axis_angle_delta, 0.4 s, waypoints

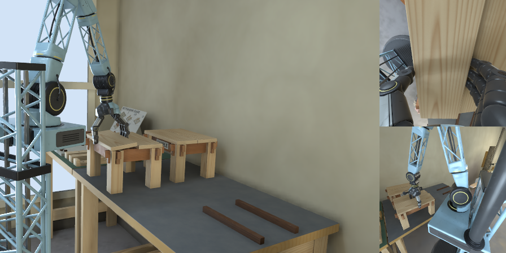R 466 13 231, 13 -6 -99, 88 -45 14, 123, tips 0 -77 176, 30 70 178, 0 69 178, -30 69 178. Base. Camera -878 -1193 565, 86 49 -15, 50 -87 5

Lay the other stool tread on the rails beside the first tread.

position: 0.0 0.0 -0.1; rotation: -0.39 0.36 0.85 0.6; gripper: 12.8; thumb: 0.0 -0.2 0.0; index: 0.0 0.2 0.0; middle: 0.0 0.2 0.0; ring: 0.0 0.2 0.0
base: 0.0 0.0 0.0
